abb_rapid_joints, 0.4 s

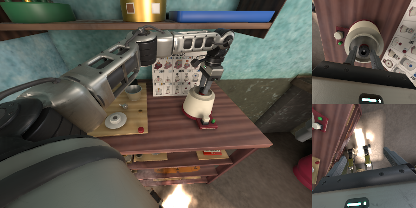R joints 119 41 -94 109 -64 97 -111, 377 -145 257, 0 0 -100, 0 -100 0, 110. L joints 100 21 -99 56 -80 91 168, 581 168 153, 0 0 -100, 72 69 0, 39. Torso joints 374. Head 42 42. Camera 103 56 435, 56 50 -66, 66 -75 0
T_ROB_R: MoveAbsJ [119.3,41.5,-94.3,109.5,-64.2,96.9,-111.2], vmax, fine, tool0;
T_ROB_R: g_MoveTo 110.0;
T_ROB_L: MoveAbsJ [99.8,21.2,-98.8,55.6,-79.6,91.1,167.6], vmax, fine, tool0;
T_ROB_L: g_MoveTo 39.0;
Set_torso [374.0];
Set_head [41.5,41.5];

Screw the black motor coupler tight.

T_ROB_L: MoveAbsJ [99.8,21.2,-98.7,55.6,-79.6,91.1,167.1], vmax, fine, tool0;
T_ROB_L: g_MoveTo 27.0;
Set_head [41.4,41.6];
